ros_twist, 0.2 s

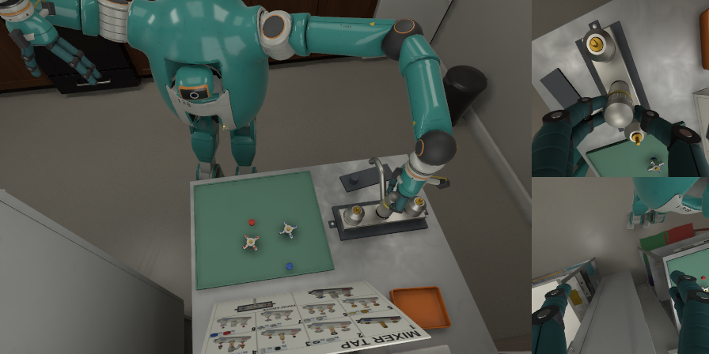R 289 -247 389, 0 0 -100, 0 100 0, 126, tips 0 -75 146, 12 74 147, -12 74 147. L 396 595 140, 0 -1 -100, 99 -17 0, 30, tips 0 23 144, 12 -24 146, -12 -24 146. Base. Camera 795 306 877, -50 -7 -86, -13 99 -1

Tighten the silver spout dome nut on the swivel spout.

right_twist: {linear: {x: 0.000, y: 0.000, z: 0.000}, angular: {x: 0.00, y: 0.00, z: 0.00}}
right_gripper: {position: 0.126}
right_thumb: {thumb_x: 0.000, thumb_y: 0.000, thumb_z: 0.000}
right_index: {index_x: 0.000, index_y: 0.000, index_z: 0.000}
right_middle: {middle_x: 0.000, middle_y: 0.000, middle_z: 0.000}
left_twist: {linear: {x: -0.002, y: -0.004, z: -0.001}, angular: {x: -0.01, y: 0.02, z: -2.08}}
left_gripper: {position: 0.015}
left_thumb: {thumb_x: 0.000, thumb_y: 0.000, thumb_z: 0.000}
left_index: {index_x: 0.000, index_y: 0.000, index_z: 0.000}
left_middle: {middle_x: 0.000, middle_y: 0.000, middle_z: 0.000}
cmd_vel: {linear: {x: 0.000, y: 0.000}, angular: {z: 0.00}}
